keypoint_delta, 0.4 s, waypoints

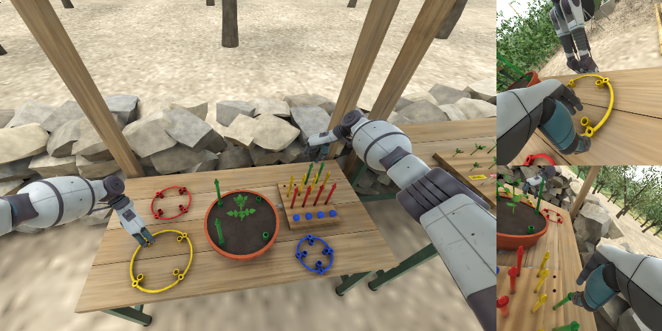R 315 684 709, -2 100 -1, -93 -1 38, 7, tips 21 39 153, 23 78 155, 9 54 92. L -461 842 389, 0 100 0, -79 0 61, 61, tips 22 -18 153, 34 -98 154, 9 -99 154. Head 3 46. Camera 909, 0 72 70, 100 0 0

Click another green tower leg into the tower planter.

R503501502500501501508501498t500500500i501499499m500500500 L500500499496501503504501498t499502500i500500500m500500500
